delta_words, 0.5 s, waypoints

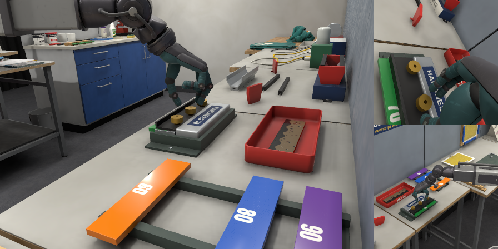R -2 185 663, -1 100 -1, 96 2 29, 36, tips 15 22 122, 24 73 123, 6 73 123, -9 31 78, -18 32 70. Base. Camera 262, -1 35 94, 100 4 0

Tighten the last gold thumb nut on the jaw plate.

R left 20 near 42 tipaway 1 ccw 59 close 1t500500500i500500500r500500499l500500500 B500500500
